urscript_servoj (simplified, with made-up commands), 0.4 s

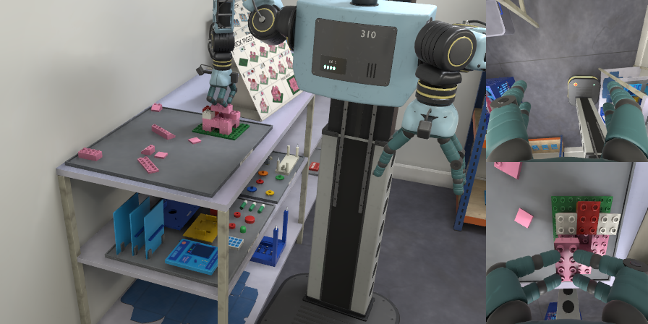R joints 23 146 -132 131 18 9 -145, -85 -462 104, 0 -1 -100, -100 -6 0, 14, tips 19 -15 108, 19 15 109, -19 15 109, -19 -15 108. L joints 106 48 -94 91 -79 98 -47, 505 236 310, 0 0 -100, 0 -100 0, 112, tips 19 66 131, 19 -66 131, -19 -66 131, -19 66 131. Torso joints 741. Base. Camera 1350 304 728, -80 -38 -45, -44 90 2
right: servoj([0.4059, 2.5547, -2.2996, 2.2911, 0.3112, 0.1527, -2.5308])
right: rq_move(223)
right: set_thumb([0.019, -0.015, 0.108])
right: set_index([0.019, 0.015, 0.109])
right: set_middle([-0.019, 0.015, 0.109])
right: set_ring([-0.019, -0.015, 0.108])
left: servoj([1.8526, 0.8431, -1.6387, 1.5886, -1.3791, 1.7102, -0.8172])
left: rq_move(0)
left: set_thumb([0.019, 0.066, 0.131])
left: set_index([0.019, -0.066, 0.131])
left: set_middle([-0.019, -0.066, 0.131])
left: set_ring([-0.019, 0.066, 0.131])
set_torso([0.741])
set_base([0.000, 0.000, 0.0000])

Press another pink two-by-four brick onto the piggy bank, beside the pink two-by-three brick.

right: servoj([0.4216, 2.5440, -2.3075, 2.2846, 0.3013, 0.1435, -2.5247])
right: rq_move(255)
right: set_thumb([0.019, -0.008, 0.103])
right: set_index([0.019, 0.005, 0.101])
right: set_middle([-0.019, 0.005, 0.101])
right: set_ring([-0.019, -0.003, 0.100])
